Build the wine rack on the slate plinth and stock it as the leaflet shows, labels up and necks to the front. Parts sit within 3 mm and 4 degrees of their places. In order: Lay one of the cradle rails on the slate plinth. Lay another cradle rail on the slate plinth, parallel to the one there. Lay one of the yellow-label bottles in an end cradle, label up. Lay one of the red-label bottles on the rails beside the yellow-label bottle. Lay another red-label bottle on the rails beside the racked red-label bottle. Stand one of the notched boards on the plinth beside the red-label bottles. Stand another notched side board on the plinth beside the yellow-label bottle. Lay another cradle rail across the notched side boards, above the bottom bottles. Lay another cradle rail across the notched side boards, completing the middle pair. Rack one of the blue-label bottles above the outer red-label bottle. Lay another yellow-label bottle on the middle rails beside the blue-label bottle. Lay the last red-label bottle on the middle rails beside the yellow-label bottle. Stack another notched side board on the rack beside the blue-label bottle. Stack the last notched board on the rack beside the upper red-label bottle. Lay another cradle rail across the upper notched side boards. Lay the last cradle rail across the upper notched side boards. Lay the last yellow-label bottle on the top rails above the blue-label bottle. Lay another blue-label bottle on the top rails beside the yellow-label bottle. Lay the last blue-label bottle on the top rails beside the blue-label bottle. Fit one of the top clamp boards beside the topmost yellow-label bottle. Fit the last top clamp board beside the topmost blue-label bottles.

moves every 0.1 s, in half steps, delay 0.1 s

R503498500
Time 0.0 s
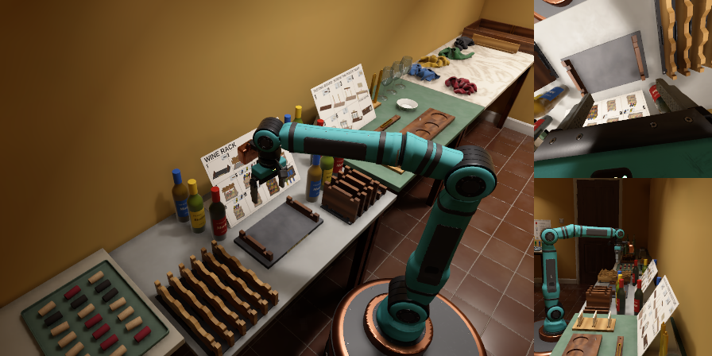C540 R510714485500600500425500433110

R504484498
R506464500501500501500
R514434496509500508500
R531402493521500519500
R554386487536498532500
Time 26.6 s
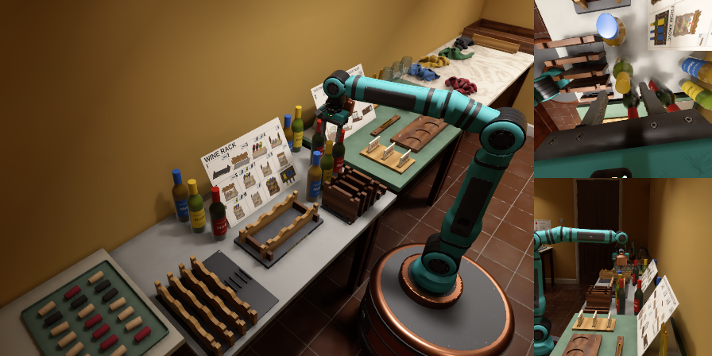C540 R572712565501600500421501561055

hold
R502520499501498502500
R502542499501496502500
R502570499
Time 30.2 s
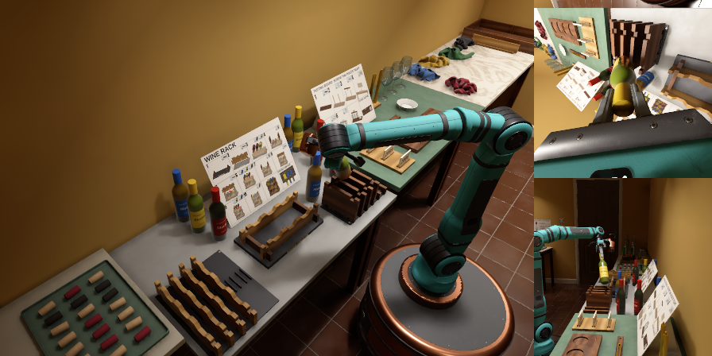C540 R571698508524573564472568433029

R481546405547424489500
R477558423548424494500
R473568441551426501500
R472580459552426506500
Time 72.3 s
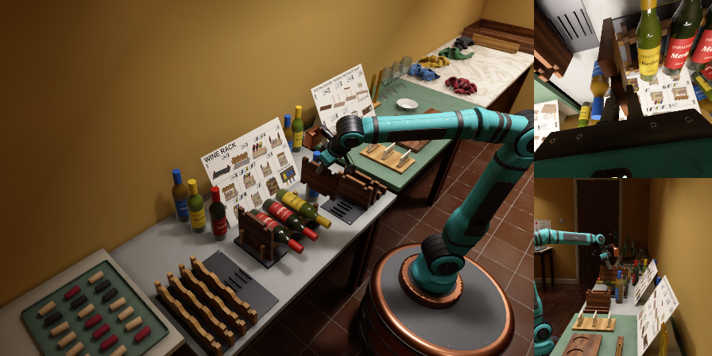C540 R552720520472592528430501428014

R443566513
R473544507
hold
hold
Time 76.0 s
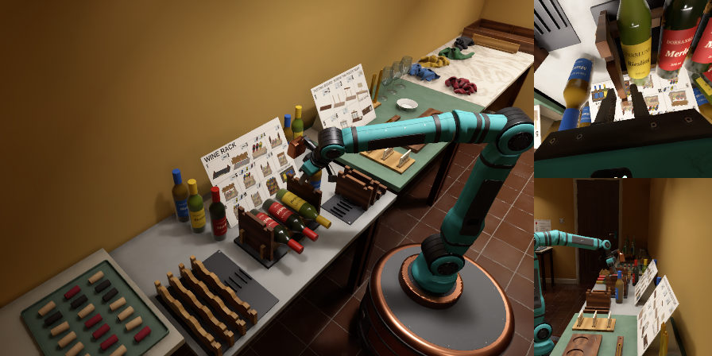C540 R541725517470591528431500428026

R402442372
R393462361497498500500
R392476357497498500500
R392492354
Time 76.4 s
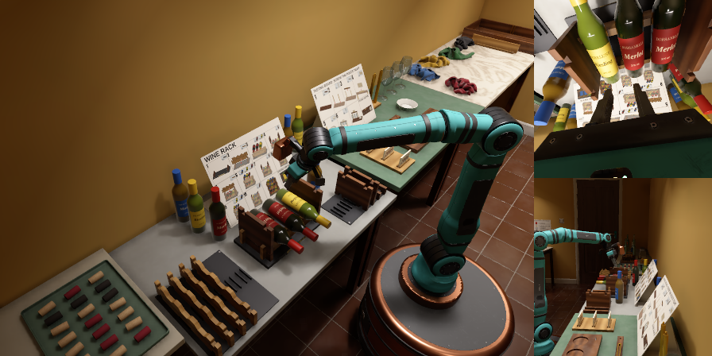C540 R528718500471592528431500428036

R391504355496500499500
R391520355496500498500
R393532356494500497500
R395548359494500497500
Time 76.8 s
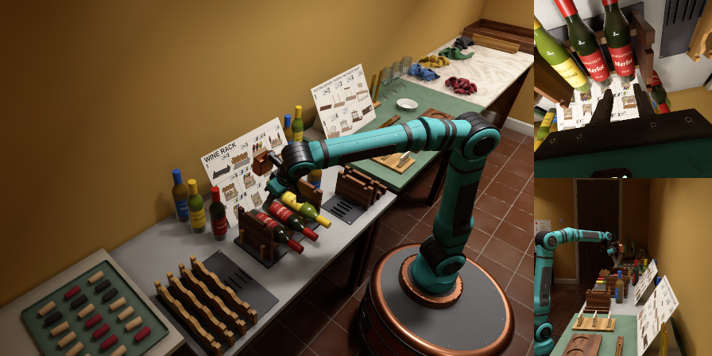C540 R512719479472592527431500428036

R399564364496500496500
R402578369
R405588372497500497500
R406592377
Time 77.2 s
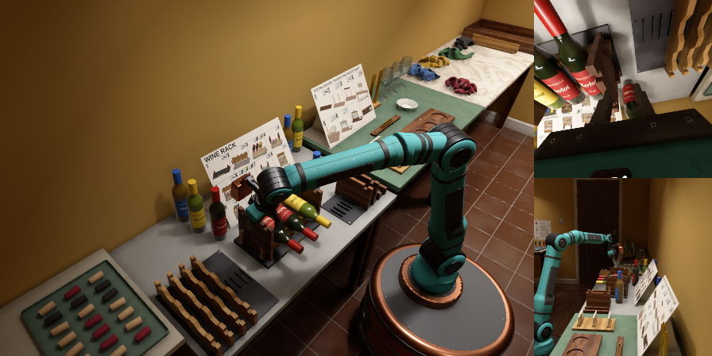C540 R496728459474593525431500428036

R409596377
R412598382499500499500
R416598387
R428588403
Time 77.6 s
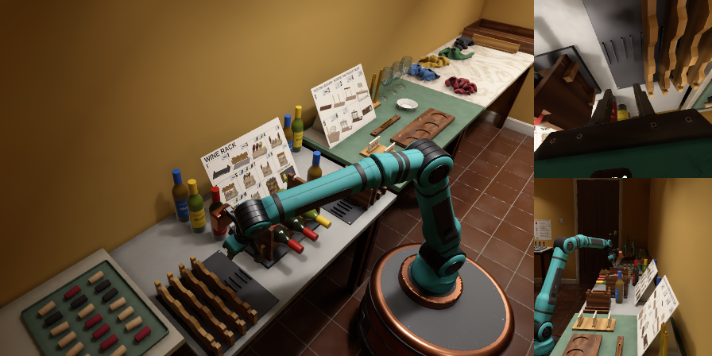C540 R482742441475594525430500428036

R445572423
R464550448
hold
hold
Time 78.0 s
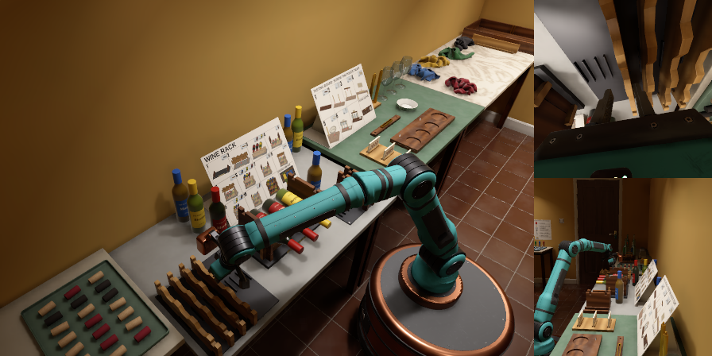C540 R473753430476594525431501428036

hold
hold
hold
R501518499
R501540499
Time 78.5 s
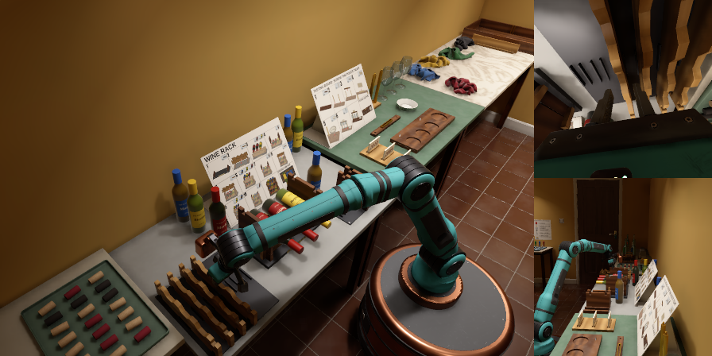C540 R473755429475594524431500428036

R501566499
R501576499
R501566499499500501500
R503550500499500501464
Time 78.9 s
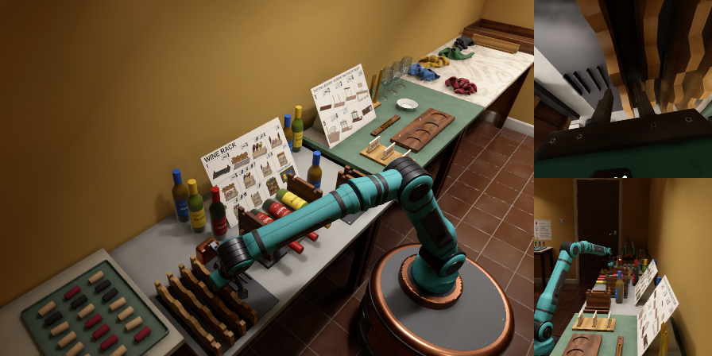C540 R473764428475594524431500428036

R503528500
hold
hold
R503504500
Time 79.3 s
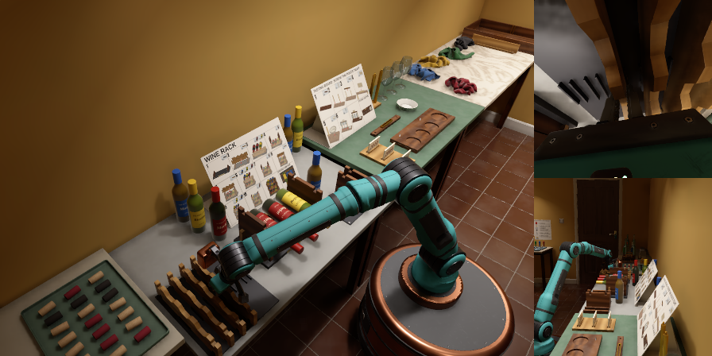C540 R473768428475594523431499428014

R501486501
R501460501
R503422503
R507384507500504500500
R519360523500518500500
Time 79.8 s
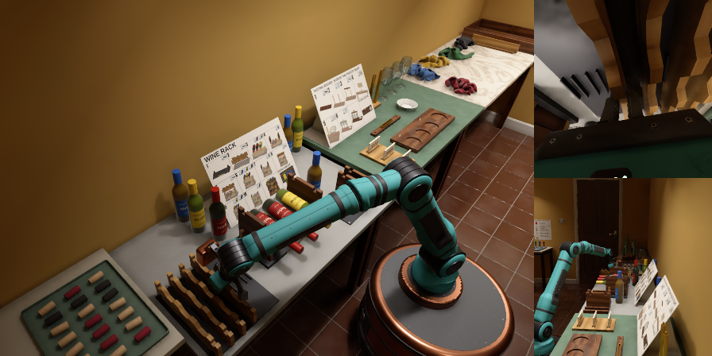C540 R472763429475594524431500428014

R533354546500534500500
R547350569500548500500
R559350586500560500500
R565352598500566500500
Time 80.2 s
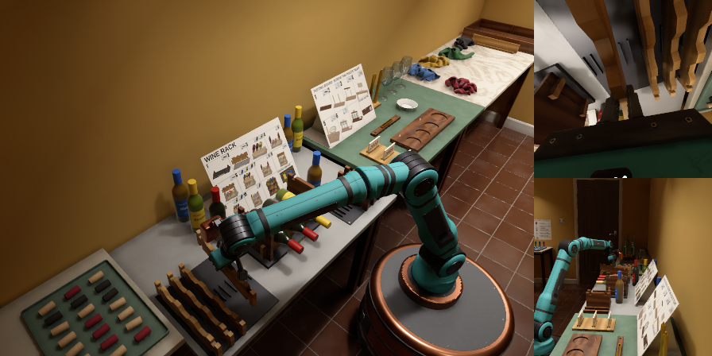C540 R477742435479594527420499440014

R571358609500572500500
R572374624500578500500
R575388635502584501500
R577402647502588501500
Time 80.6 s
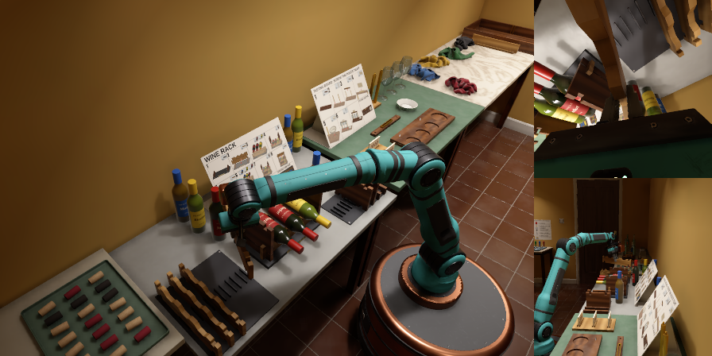C540 R486722451489594532404498473014

R579412651502590500500
R580426657500590498500
R579444661500590498500
R578480662500588496500
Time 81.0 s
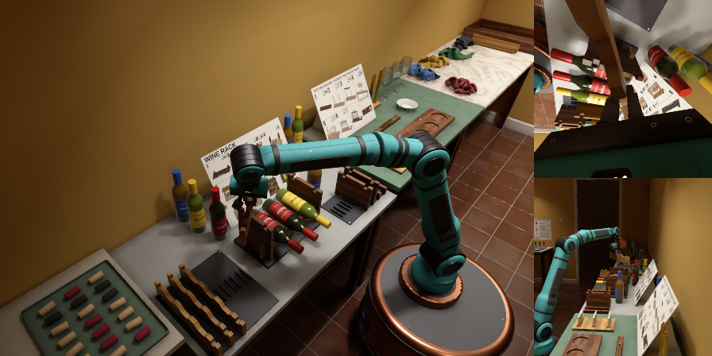C540 R499709476506594533403498523014

R577516658501584496500
R570554645501574497500
R561578628501562497500
R546580596501544497500
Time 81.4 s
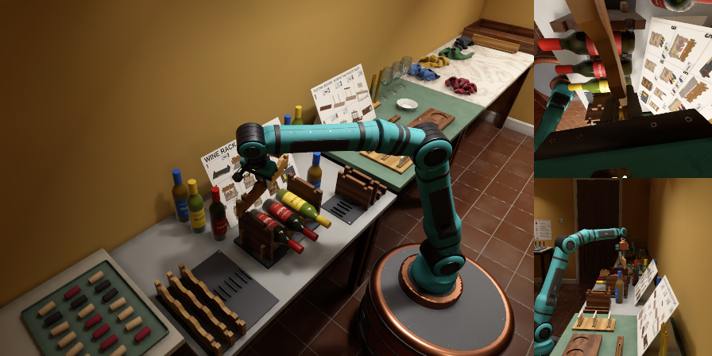C540 R508712496518594528417499556014

R533570568502530499500
R520546536
R512524516500508500500
hold
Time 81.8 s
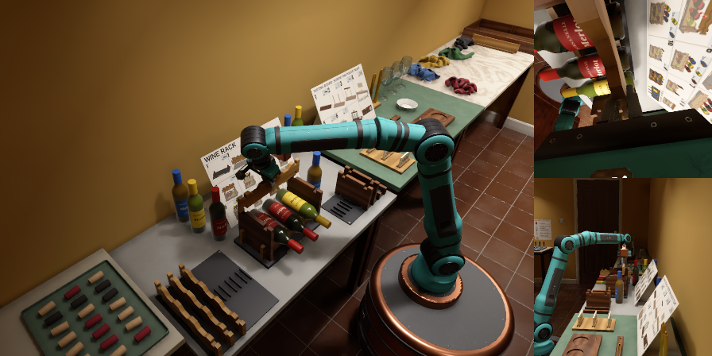C540 R513723506524594525428500569014

hold
hold
hold
R504502501
R506510503
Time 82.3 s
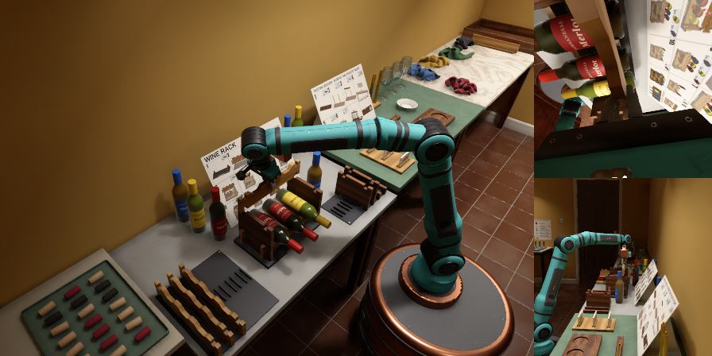C540 R513724507524594524428500570014

R506518503
R504524501
R503528500
R503532500
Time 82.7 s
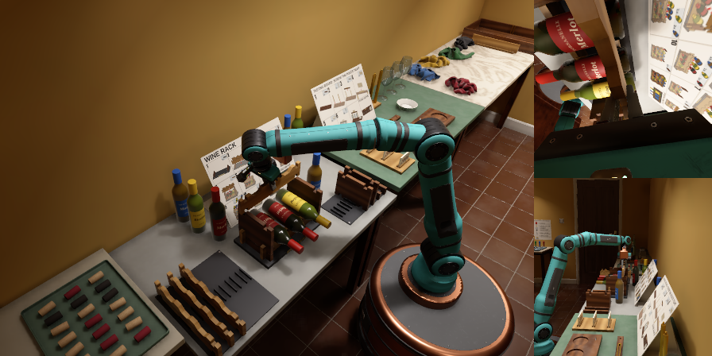C540 R513727507524594524428500570014

R503534500
R503532500
R503524500
hold
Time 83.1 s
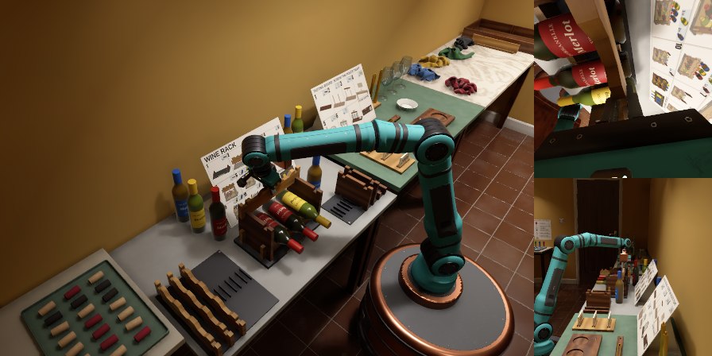C540 R513732507524594524428500569014

hold
hold
R503496500
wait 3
R503498500500500500512
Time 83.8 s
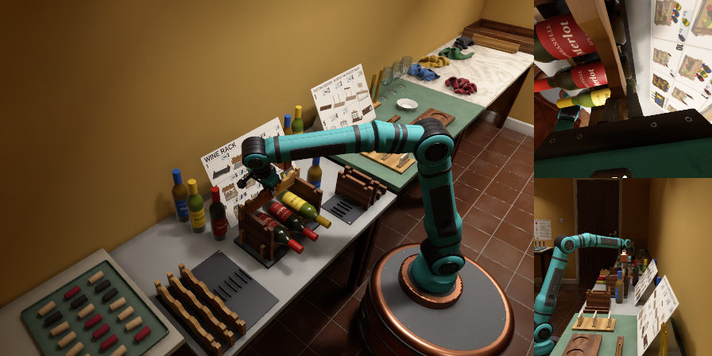C540 R513733507524594524428500570014

hold
hold
hold
R503494500
R503480500
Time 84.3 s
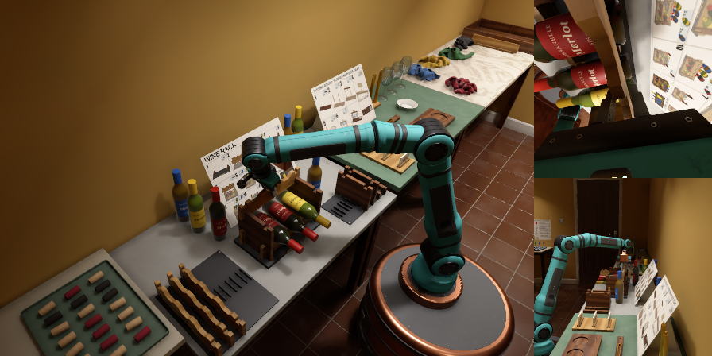C540 R513733507524594524428500570026

R501458499
R495434489501494501500
R482414473501488501500
R460404444501474501500
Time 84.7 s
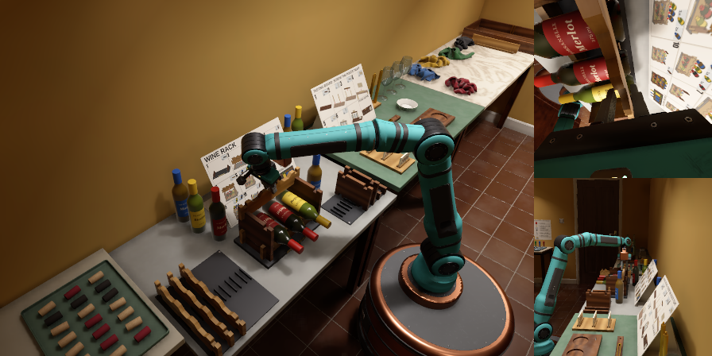C540 R513727507524594525427500569026

R438400416501460501510
R421410389501444502500
R411428369501434502500
R408460355501426502500
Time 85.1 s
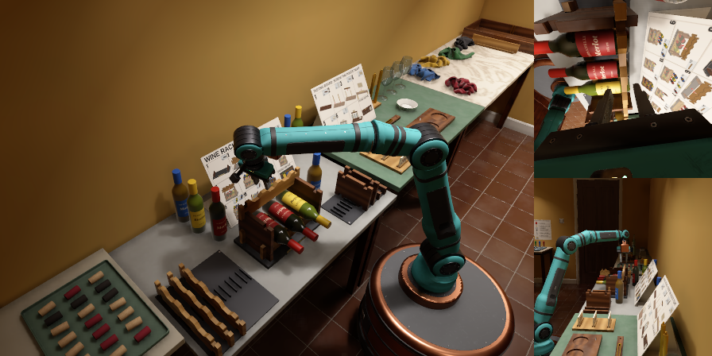C540 R504714495518594530415499553036

R408492345500422500500
R411524342500418500500
R415550343500418500500
R422570345500418500500
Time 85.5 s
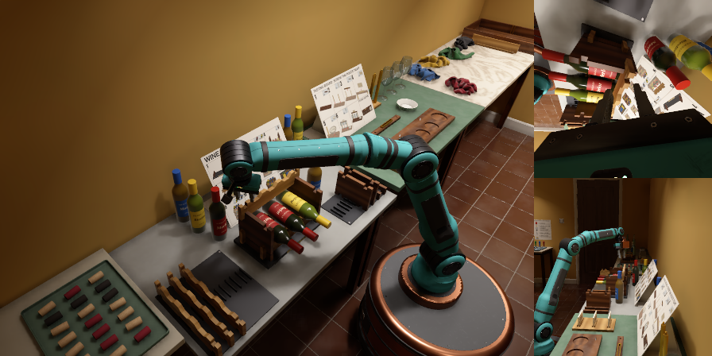C540 R490712473505594534401500517036

R428584347498420500500
R430594349498420500500
R433598351498422502500
R434604353500422502500
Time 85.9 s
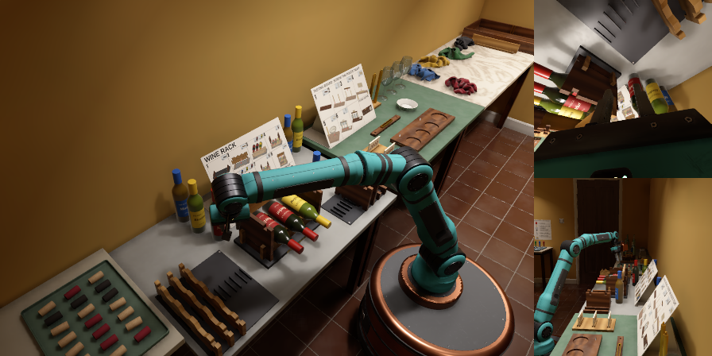C540 R479724451492594534403500476036

R436608356499424502500
R442616366500430500500
R449618378500438500500
R460610407499452502500
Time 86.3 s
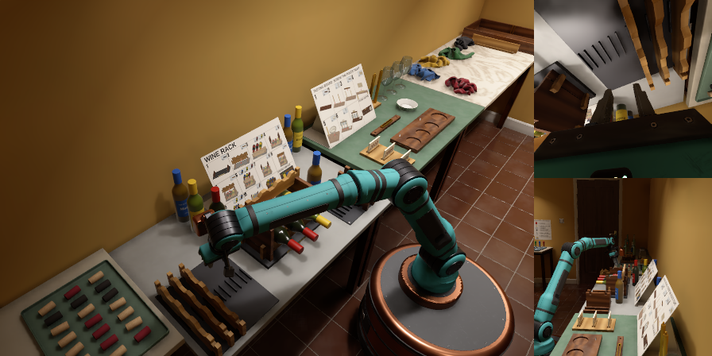C540 R469740430481594529418501442036

R476590436499466502500
R488562465
hold
hold
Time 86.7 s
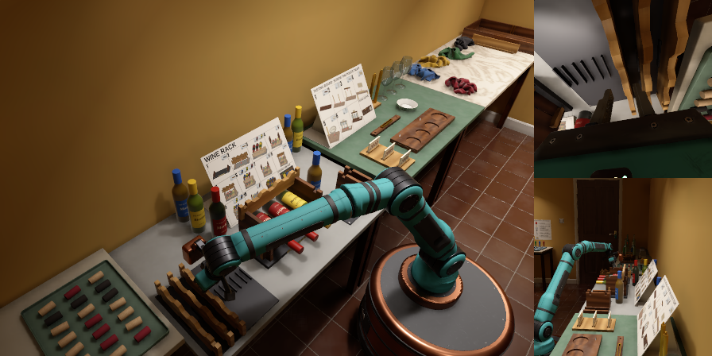C540 R465754420476594525430501428036

R500504497
hold
hold
R501518499
R501540499
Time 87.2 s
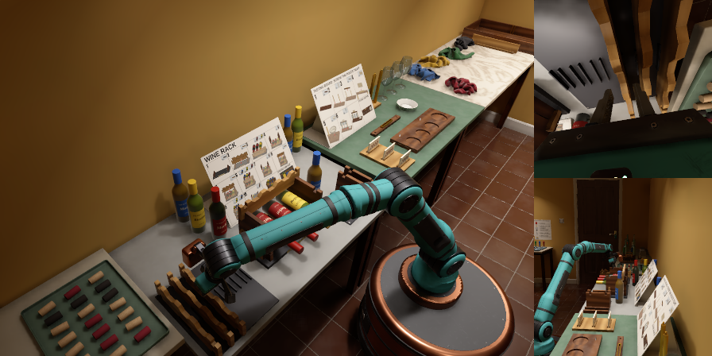C540 R464755420475594524431500428036

R501564499
R501576499
R503568500
R503550500500500500464
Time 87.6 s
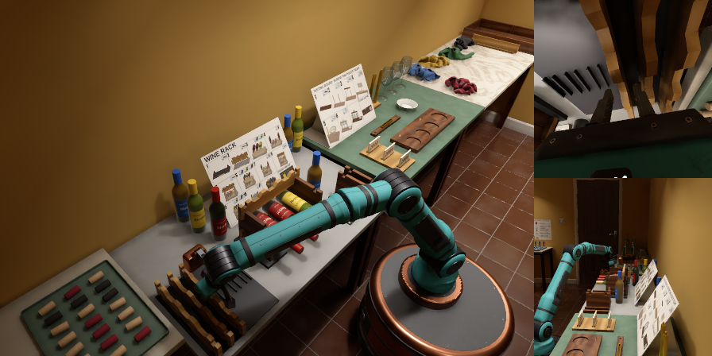C540 R464762420475594524430500428036

hold
R503510500
hold
R503500500
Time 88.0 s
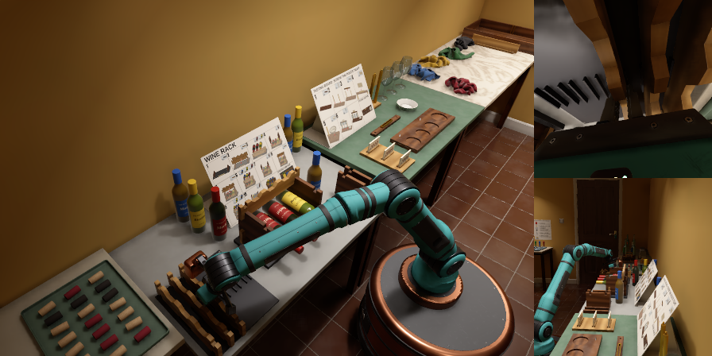C540 R464768420475594524430500428013

R503482500
R503456500
R503420500
R507386504499502501500
R522368520499514501500
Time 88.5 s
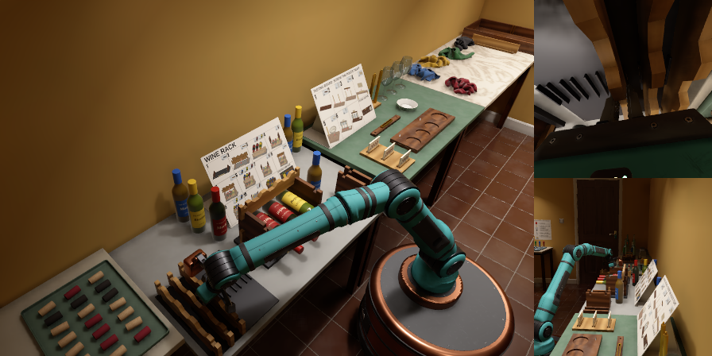C540 R464765420476594524431500428013

R538362539497528503500
R556358560497542503500
R569354573497552503500
R577354583497558503500
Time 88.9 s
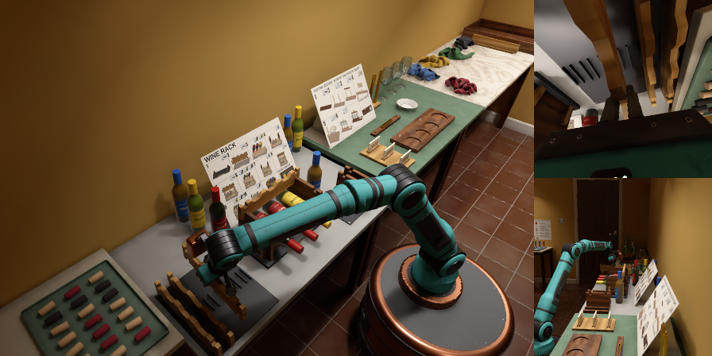C540 R468746424477594525423499436013

R582356587500562503500
R587360594501566503500
R593366598501568503500
R601380607499572502500
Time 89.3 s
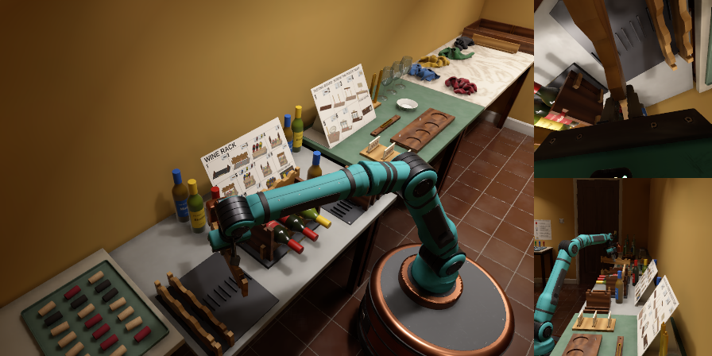C540 R481723438485594531406496465013

R610398615500576500500
R618420622500580498500
R628442626500582496500
R632462629500582496500
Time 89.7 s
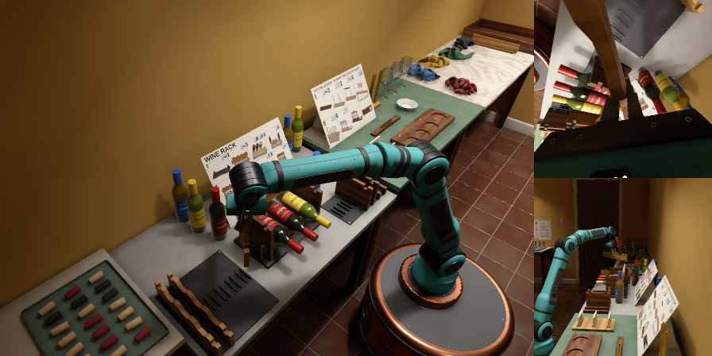C540 R494709452495594534400495498013

R634480629499582494500
R632508625499580494500
R626540620500576494500
R614572606500566494500
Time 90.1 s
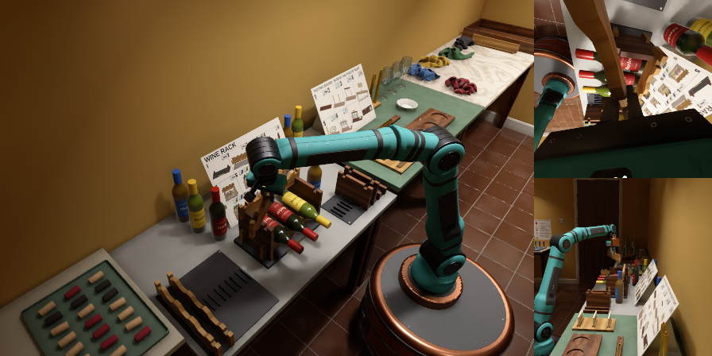C540 R513705471510594532408497539013

R598592588500554496500
R574590564499538496500
R550576542499526498500
R529548522
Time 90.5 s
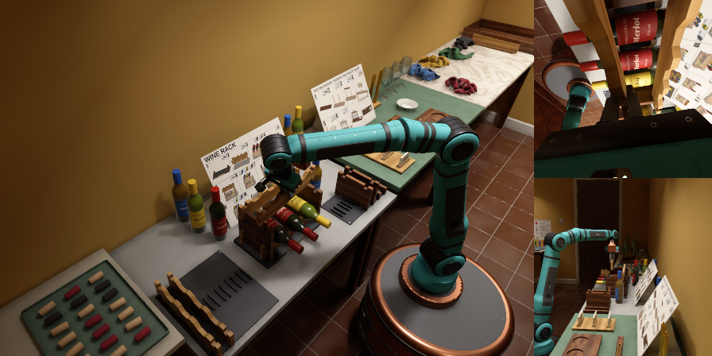C540 R529719487522594526425500566013

hold
hold
R504500501
hold
